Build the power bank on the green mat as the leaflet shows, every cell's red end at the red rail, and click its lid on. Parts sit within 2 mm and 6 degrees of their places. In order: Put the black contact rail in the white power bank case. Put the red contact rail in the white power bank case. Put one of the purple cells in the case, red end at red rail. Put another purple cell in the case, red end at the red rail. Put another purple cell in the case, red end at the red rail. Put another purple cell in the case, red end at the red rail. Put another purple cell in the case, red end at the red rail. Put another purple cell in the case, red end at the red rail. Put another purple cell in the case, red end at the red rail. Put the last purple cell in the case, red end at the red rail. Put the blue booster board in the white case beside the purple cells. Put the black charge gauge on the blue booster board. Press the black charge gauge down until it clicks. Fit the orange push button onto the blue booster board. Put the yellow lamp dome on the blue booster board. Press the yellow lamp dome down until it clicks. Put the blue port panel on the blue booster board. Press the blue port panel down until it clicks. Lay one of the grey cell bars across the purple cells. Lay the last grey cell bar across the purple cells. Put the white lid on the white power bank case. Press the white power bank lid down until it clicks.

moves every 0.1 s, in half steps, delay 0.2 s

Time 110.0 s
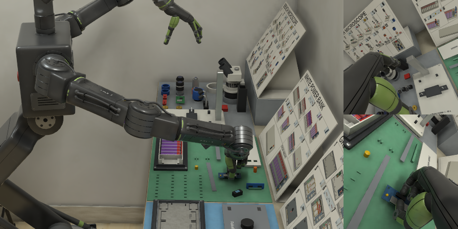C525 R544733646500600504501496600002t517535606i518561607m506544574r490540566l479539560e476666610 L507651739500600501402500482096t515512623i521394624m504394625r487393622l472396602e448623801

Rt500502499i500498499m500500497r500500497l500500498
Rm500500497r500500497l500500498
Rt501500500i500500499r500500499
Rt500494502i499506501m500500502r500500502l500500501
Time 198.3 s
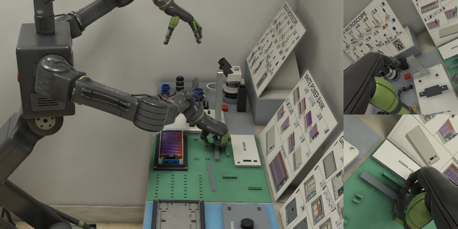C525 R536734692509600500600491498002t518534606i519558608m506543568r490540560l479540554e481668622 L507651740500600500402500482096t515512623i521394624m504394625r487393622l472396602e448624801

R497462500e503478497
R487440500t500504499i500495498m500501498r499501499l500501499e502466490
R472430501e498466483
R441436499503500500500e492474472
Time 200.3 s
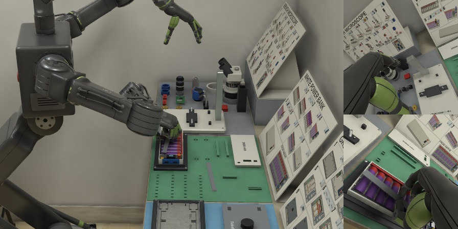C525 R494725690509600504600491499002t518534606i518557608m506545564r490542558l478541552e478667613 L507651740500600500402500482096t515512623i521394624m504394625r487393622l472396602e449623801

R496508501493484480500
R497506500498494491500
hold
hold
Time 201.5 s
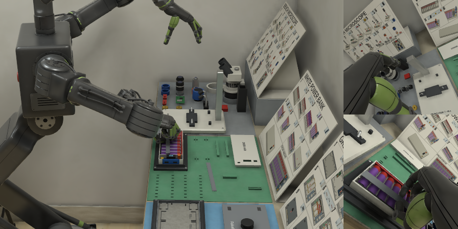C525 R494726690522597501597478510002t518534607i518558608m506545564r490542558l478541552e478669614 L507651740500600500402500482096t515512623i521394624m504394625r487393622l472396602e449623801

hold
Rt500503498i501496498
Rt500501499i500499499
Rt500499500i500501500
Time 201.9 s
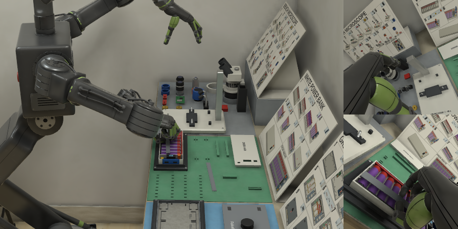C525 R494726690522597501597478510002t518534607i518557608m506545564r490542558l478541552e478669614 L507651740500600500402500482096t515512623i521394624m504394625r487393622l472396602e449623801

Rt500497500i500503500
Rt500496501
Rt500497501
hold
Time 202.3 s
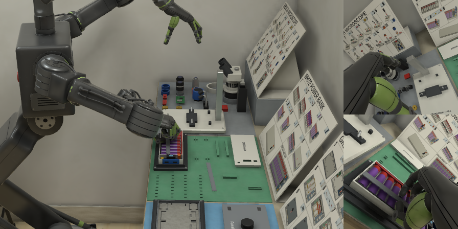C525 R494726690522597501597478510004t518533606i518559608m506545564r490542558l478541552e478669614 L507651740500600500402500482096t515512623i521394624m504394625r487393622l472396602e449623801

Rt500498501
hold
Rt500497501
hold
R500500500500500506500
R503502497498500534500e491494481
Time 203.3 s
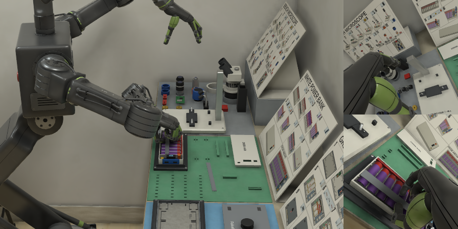C525 R493727689499600499599501510008t518529608i518561608m506545564r490542558l478541552e477667611 L507651740500600500402500482096t515512623i521394624m504394625r487393622l472396602e449623801

R487498503m500499507r500499506l501499505
R491498502m500500505l500500504
Rr500501503
R500498500r500500502l500500502
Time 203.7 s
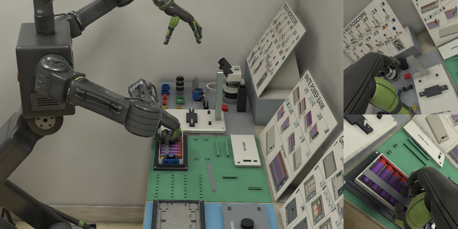C525 R491727690490600500599510510006t518531607i518562608m506543571r490539562l479539555e477666611 L507651740500600500402500482096t515512623i521394624m504394625r487393622l472396602e449623801

R506496500m500500501r500500502
R504486502
R500480500
R497484500
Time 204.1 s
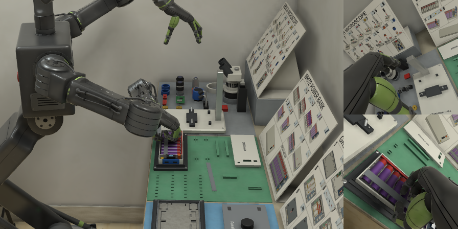C525 R492727690491600500599509510006t518532607i518562608m506543574r490540565l478539559e477666611 L507651740500600500402500482096t515512623i521394624m504394625r487393622l472396602e449623801

hold
hold
hold
hold
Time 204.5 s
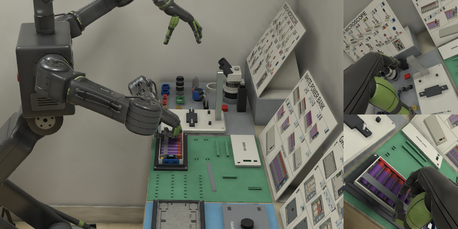C525 R492724690491600500599509510006t517532607i518562608m506543574r490540566l478539559e477665611 L507651740500600500402500482096t515512623i521394624m504394625r487393622l472396602e449623801

R503482495t500497500i499502500
R511466485
R525466468500500497500
R542476451500500494500
R556486433500502494500
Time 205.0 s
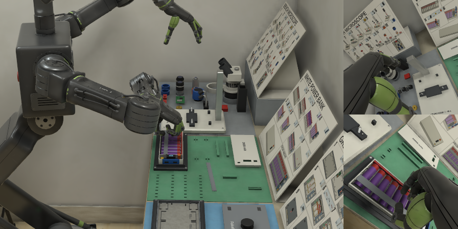C525 R494720688491600500599509510009t517530607i518564608m506543574r490540566l478539559e476663609 L507651740500600500402500482096t515512623i521394624m504394625r487393622l472396602e449623801

R564494424500504494500
R567496418499502493500
R568498417501502492500
R567500421501502492500e460490460
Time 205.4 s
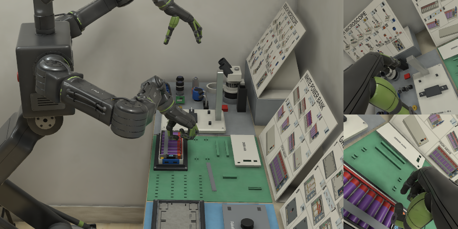C525 R507718673495600500599505509009t517529607i517564608m506543574r490540566l478539559e468660597 L507651739500600500402500482096t515512623i521394624m504394625r487393622l472396602e449623801

R562504425501502492500e468488469
R554514434499502493500
R545526445500504494500
R530536464
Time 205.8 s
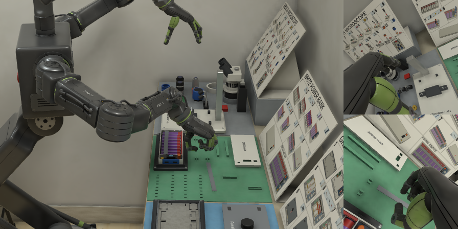C525 R522719656501600501600499508009t517529607i517564608m506543574r490540566l478539559e460658588 L507651739500600501402500482096t515512623i521394624m504394625r487393622l472396602e448624801

R516542481500500497500
R506538492
R500530500
R497516503
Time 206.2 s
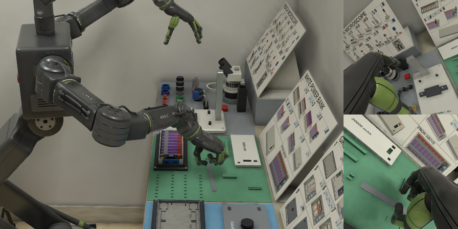C525 R528727649502600501600497507009t517529607i517564608m506543574r490540566l478539559e457660587 L507651739500600501402500482096t515512623i521394624m504394625r487393622l472396602e448624800

hold
hold
hold
R498508501499502498500
R498520504
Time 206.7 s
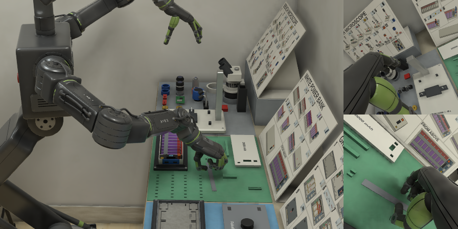C525 R528731649503600501600497507009t517529607i517564608m506543574r490540566l478539559e458662587 L507651739500600501402500482096t515512623i521394624m504394625r487393622l472396602e448624801

R498522504
R497516503
R498508501
hold
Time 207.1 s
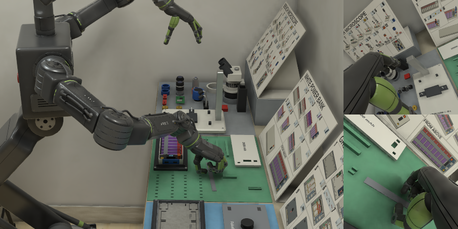C525 R528734649503600501600497506009t517529607i517564608m506543574r490540566l478539559e458664588 L507651739500600501402500482096t515512623i521394624m504394625r487393622l472396602e448624800

hold
hold
R498500501
Ri500501499
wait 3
Rt500505500i500496501
hold
Ri501495500
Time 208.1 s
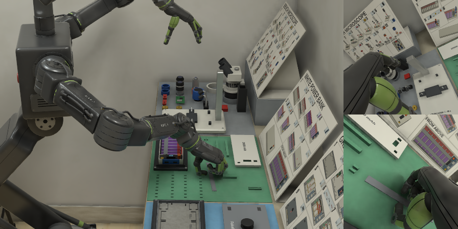C525 R528735650503600501600497506010t517529606i518565607m506543574r490540566l478539559e459664588 L507651739500600501402500482096t515512623i521394624m504394625r487393622l472396602e449624800

Ri501495500
Ri501495500
R497500500t500502500i500495500
Rt500499499i500499499
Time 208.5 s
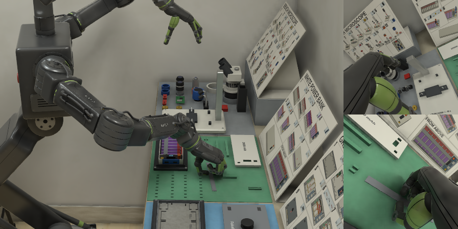C525 R528735650503600501600497506003t518533606i518560608m506543574r490540566l478539559e459664588 L507651739500600501402500482096t515512623i521394624m504394625r487393622l472396602e449624800

Rt500502498i500497498m500500498r500500498l501500499
Rm500500497r500500497l501500497
Rt501504499i501496499m500500497
Rm500500497r500500497l500500498
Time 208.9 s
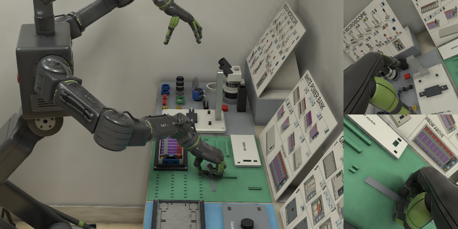C525 R528736650504600501600496506002t517533606i518558608m506543574r490540566l479539559e459664588 L507651739500600501402500482096t515512623i521394624m504394625r487393622l472396602e448624800

Rm500500497r500500497l500500498
Rm500500497l500500498
R498494501i500496498m500500497r500500497l501501498
R498482501
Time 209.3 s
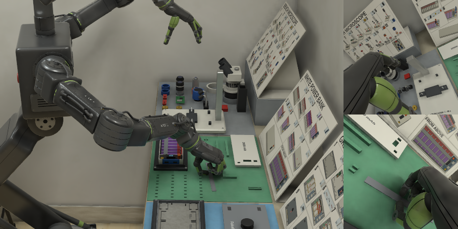C525 R528735649504600501600496506002t518534606i519558608m506543569r490540562l479539556e458664588 L507651739500600501402500482096t515512623i521394624m504394625r487393622l472396602e448624800

R497464503t500503498m500500497r500501498l500501498
R494444508
R487432519
R473430542502502499500m500501499r500501499
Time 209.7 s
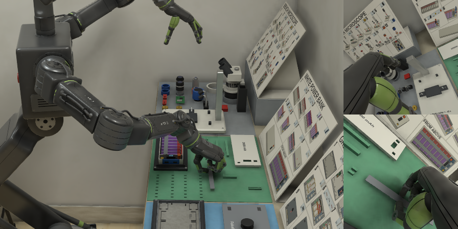C525 R528732649503600501600496506002t518533607i518558608m507543566r490540559l479540553e458663587 L507651739500600501402500482096t515512623i521394624m504394625r487393622l472396602e448624800

R457438566503504500500
R444462585501504502500e537492531
R439482598501504502500e551498546
R438494599503504500500
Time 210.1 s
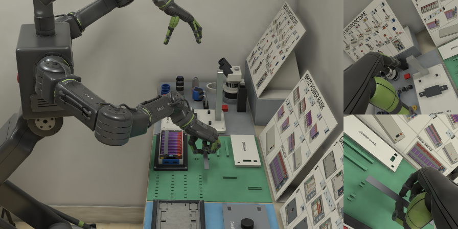C525 R523718658504600502600496504002t518533606i518558608m507544564r490541558l479541552e459660588 L507651739500600501402500482096t515512623i521394624m504394625r487393622l472396602e448624801

R439498595503504500500
R443504587501504502500
R449508576500504500500
R459520559502502499500e533518559
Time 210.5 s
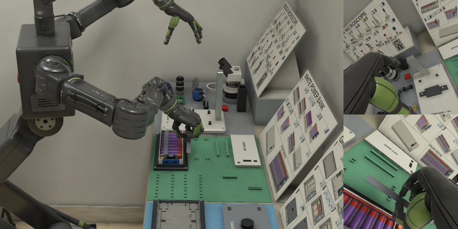C525 R510716678504600503600496501003t518533606i518558608m507544564r490541558l479541552e471662600 L507651740500600501402500482096t515512623i521394624m504394625r487393622l472396602e448624800

R470530545
R483534523501502502500
R492530509
R497518503
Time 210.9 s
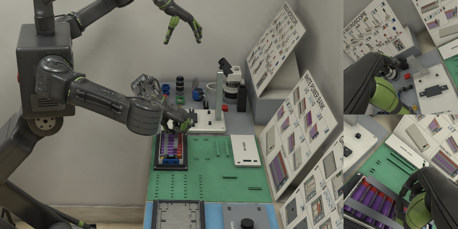C525 R501720690504600504600496499003t518533606i518558608m507544564r490541558l479541552e478666613 L507651740500600501402500482096t515512623i521394624m504394625r487393622l472396602e448624800

hold
R499498498
hold
R499498498500498500500
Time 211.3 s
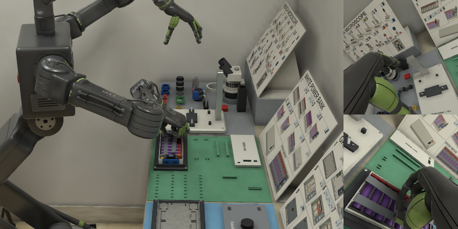C525 R500725693503600504600497498003t518533606i518558608m507544564r490541558l479541552e478669615 L507651740500600500402500482096t515512623i521394624m504394625r487393622l472396602e448624800

R499502498497494500500
R499506496494490500500
R499508496496492498500
R499506498
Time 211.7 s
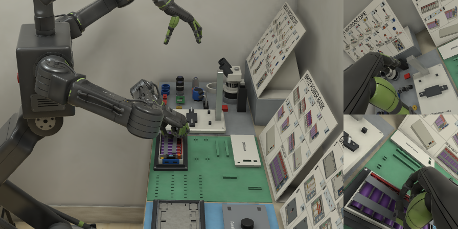C525 R500726692503600504600497500003t518533606i518558608m507544564r490541558l479541552e478669614 L507651740500600500402500482096t515512623i521394624m504394625r487393622l472396602e448624800

hold
hold
hold
hold
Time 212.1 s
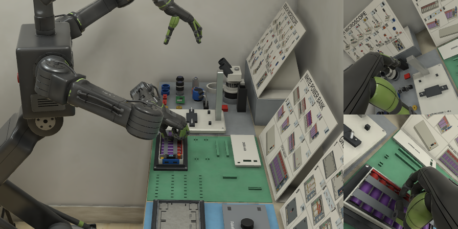C525 R500727692504600502600496504003t518533606i518558608m507544564r490541558l479541552e477669613 L507651740500600500402500482096t515512623i521394624m504394625r487393622l472396602e448624800

hold
R498500501
hold
hold
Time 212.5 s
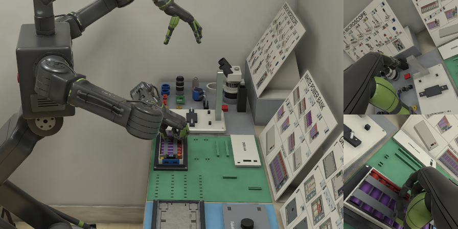C525 R500727692504600502600496504003t518534606i518558608m507544564r490541558l479541552e477669613 L507651740500600500402500482096t515512623i521394624m504394625r487393622l472396602e448624800

hold
R497500503t499503499r499501499
hold
hold
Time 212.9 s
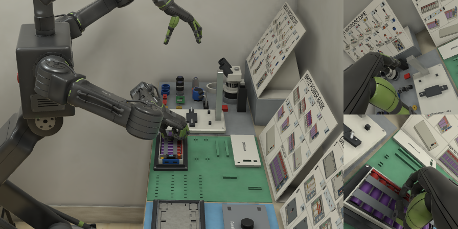C525 R500727692504600502600496504003t518534606i518558608m507544564r490541558l479541552e478669613 L507651740500600500402500482096t515512623i521394624m504394625r487393622l472396602e448624800

hold
Rt500501499i501498499
Rt501500500i500499500
Rt500498500i500502500
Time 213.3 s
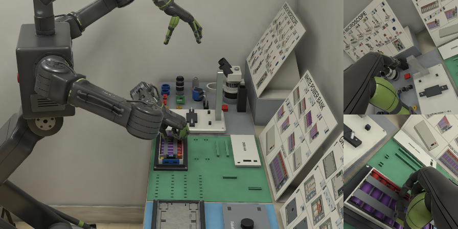C525 R500727692504600502600496504003t517534606i518558608m507544564r490542557l478541552e478669614 L507651740500600500402500482096t515512623i521394624m504394625r487393622l472396602e448624800

Rt500497501i499503500
Rt500497500
Rt500500499i500502500m500499504r500500503l500499503
Rt500501500m500499507r500499504l500499504
